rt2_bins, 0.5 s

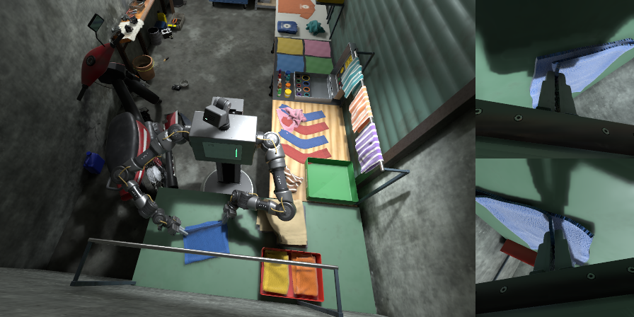R 535 -193 836, 26 67 -70, -81 -24 -53, 3. L 441 34 838, 58 -39 -72, 81 23 53, 3. Base. Camera 769 123 2278, -48 -3 -88, -9 100 2

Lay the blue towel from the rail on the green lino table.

0 121 135 125 128 128 128 213 119 135 125 128 128 128 214 128 128 128
